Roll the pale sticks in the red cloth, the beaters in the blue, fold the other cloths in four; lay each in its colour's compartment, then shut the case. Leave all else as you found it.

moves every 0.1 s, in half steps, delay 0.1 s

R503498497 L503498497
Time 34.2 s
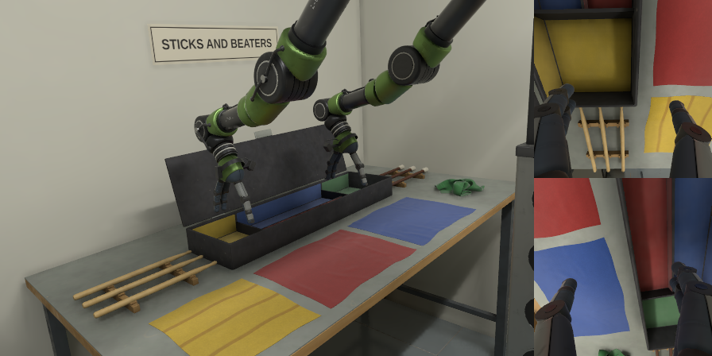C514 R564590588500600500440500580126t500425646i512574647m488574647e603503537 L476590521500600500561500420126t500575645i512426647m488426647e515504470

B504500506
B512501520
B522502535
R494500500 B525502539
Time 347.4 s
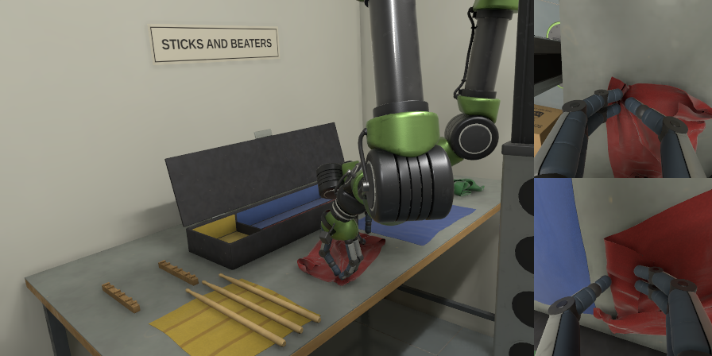C514 R566620538523595521433531432031t500475645i512524647m488523647e622546496 L540619482500600500423500564024t500522645i512483646m488480646e549542388

L501494501t500505500i500491500
L501494501i500498500
L500494500t500499500
L500496500
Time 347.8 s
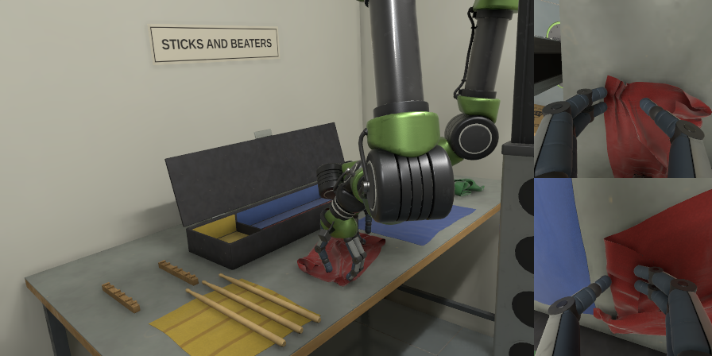C514 R566620538523595521433531432031t500475645i512524647m488523647e622546496 L540618483500600500423500564045t500532645i512470646m488470647e549542388

hold
hold
L501504499
L501510499
L501514499
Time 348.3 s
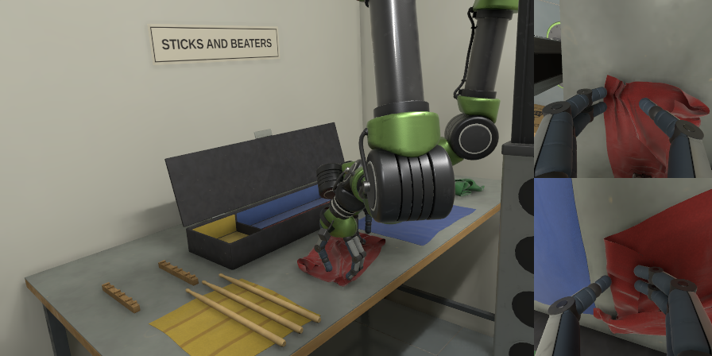C514 R566620538523595521433531432031t500475645i512524647m488523647e622546496 L540618483500600500423500564044t500531645i512470646m488470647e549542388

L500514500
L500514500
L501514499
hold
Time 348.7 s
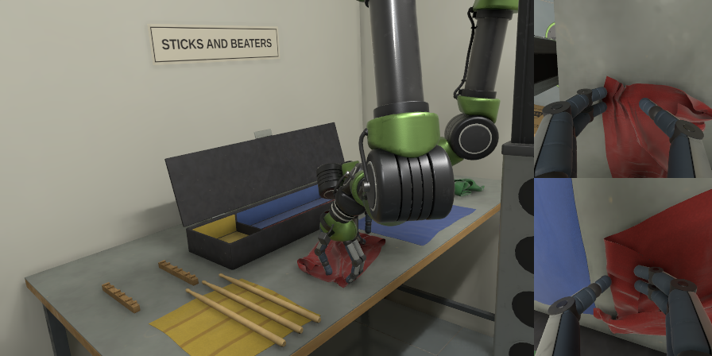C514 R566620538523595521433531432031t500475645i512524647m488523647e622546496 L540621483500600500423500564044t500531645i512470646m488470647e549542388

L503504500
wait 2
Lt500496500i500504500m500504500
Lt500495500i500505500m500505500
hold
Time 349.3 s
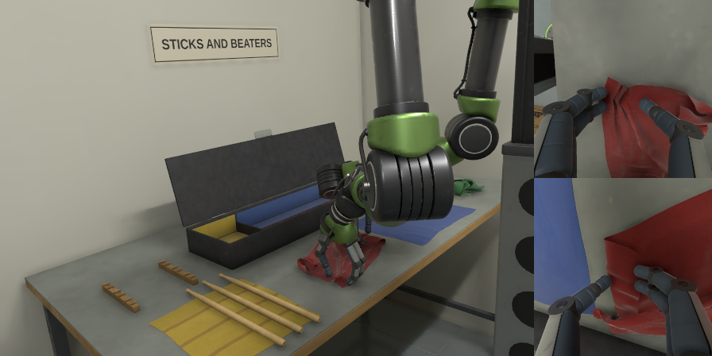C514 R566620538523595521433531432031t500475645i512524647m488523647e622546496 L540622483500600500423500564041t500530645i512471646m488471646e549542389

Lt500495500i500505500m500505500
Lt500496500i500505500m500505500
Lt500496500i500505500
Lt500496500i500505500m500504500
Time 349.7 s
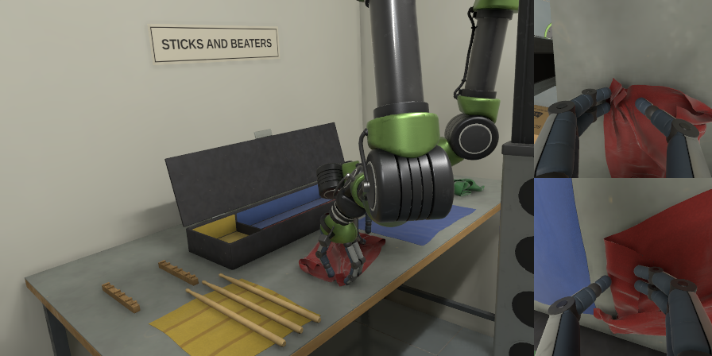C514 R566620538523595521433531432031t500475645i512524647m488523647e622546496 L540622483500600500423500564032t500525645i512476646m488476646e549542389

Lt500496500i500505500m500504500
Lt500496500i500505500m500504500
Lt500496500i500505500m500504500
Lt500496500i500505500m500504500
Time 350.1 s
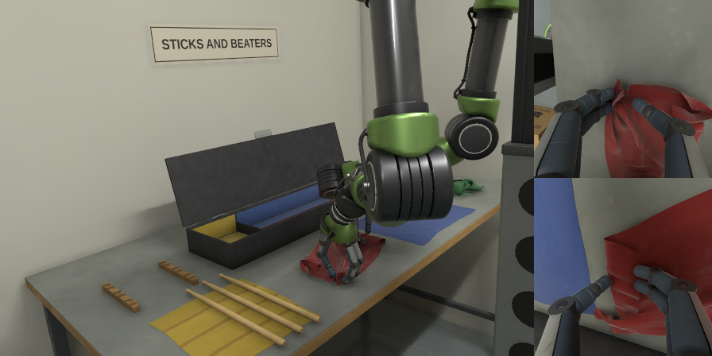C514 R566620538523595521433531432031t500475645i512524647m488523647e622546496 L540622483500600500423500564022t500521645i512482646m488481646e549542389

Lt500496500i500505500m500504500
Lt500496500i500505500m500504500
Li500505500m500504500
Lt500496501i500505500m500504501
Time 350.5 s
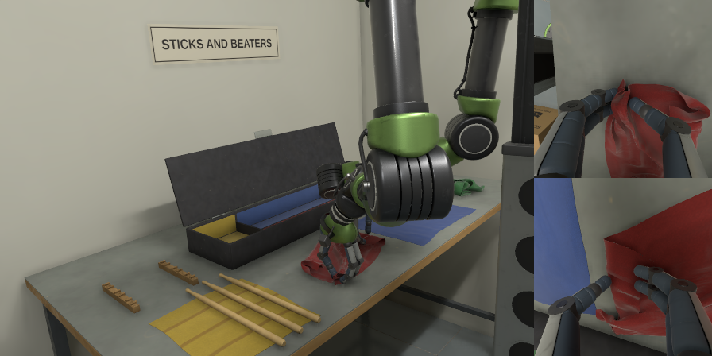C514 R566620538523595521433531432031t500475645i512524647m488523647e622546496 L540622483500600500423500564012t500516645i512488647m488486646e549542389

Li500505500m500504501
Lt500496500i500505500m500504500
Lt500495500i500505500m500505500
Lt500495500i500505500m500505500
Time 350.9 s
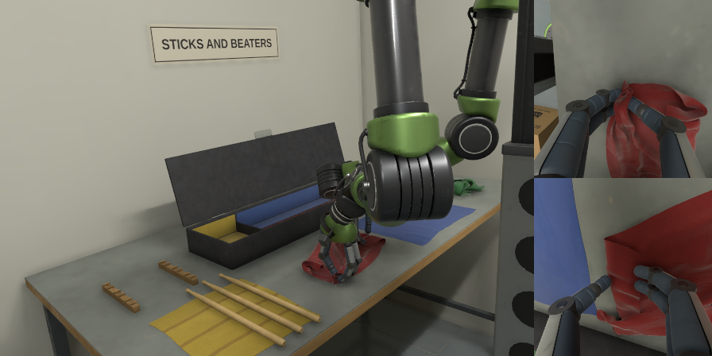C514 R566620538523595521433531432031t500475645i512524647m488523647e622546496 L540622483500600500423500564003t500512645i512493647m488490647e549542389

Lt500496500i500505500m500505500
Lt500495500i500505500m500505500
Lt500495500m500505500
Lt500499500i500502499m500503500
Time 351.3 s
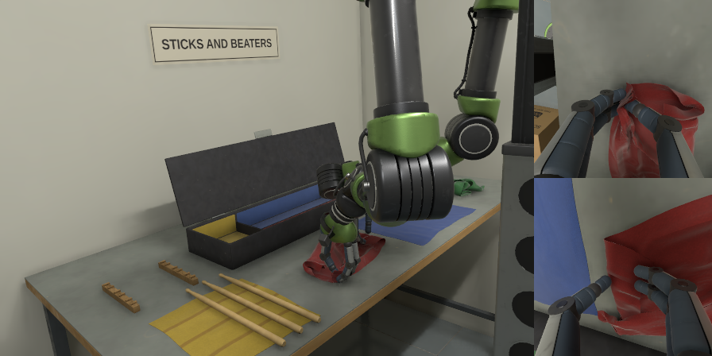C514 R566620538523595521433531432031t500475645i512524647m488523647e622546496 L540621483500600500423500564000t500509647i512496648m488495648e549542389

Lt500487494i500512495m500510496
Lt500477487i500520489m500519490
Lt500470481i500526485m500524486
hold
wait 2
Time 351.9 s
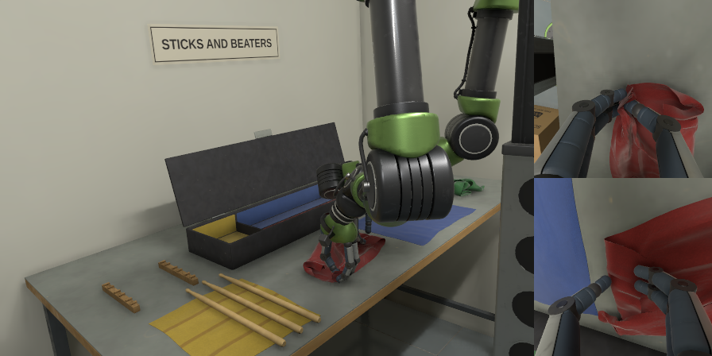C514 R566620538523595521433531432031t500475645i512524647m488523647e622546496 L540621483500600500423500564000t500507646i512497647m488496647e549542389

hold
L501498499
L501494499
L501490499
L500486500
hold
L501494499
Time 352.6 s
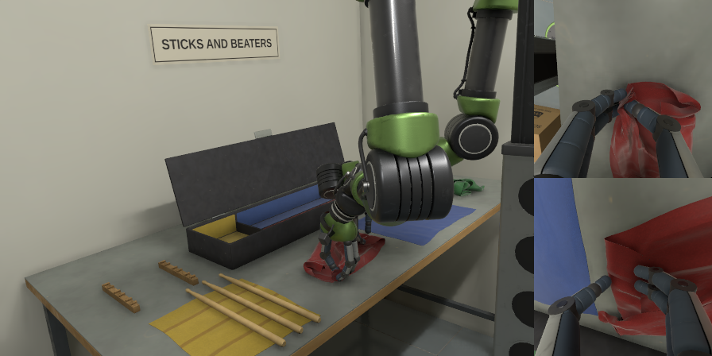C514 R566620538523595521433531432031t500475645i512524647m488523647e622546496 L540620483500600500423500564000t500507646i512497647m488496647e549542388

hold
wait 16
L500498497
hold
R501500499 L496498493
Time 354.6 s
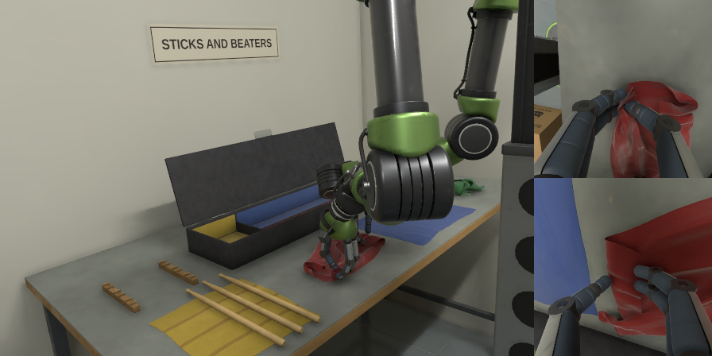C514 R566620538523595521433531432031t500475645i512524647m488523647e622546496 L540619483500600500423500564000t500507646i512497647m488496647e549542388

R504502499 L494498490
R506502500 L490498485
R511502504m500501500 L487498482
R514500507 L486498481
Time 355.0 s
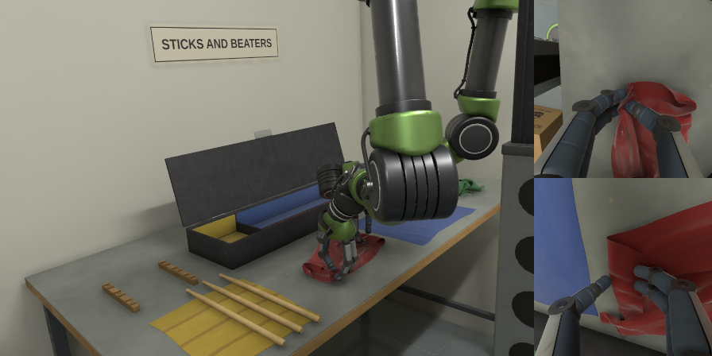C514 R567620539523595521433531432031t500475645i512523647m488523647e622546496 L538619481500600500423500564000t500508646i512497647m488496647e550541386

R515500508 L486498481
R515500508 L486498481
R515502508 L484498479
R515502508 L484498479
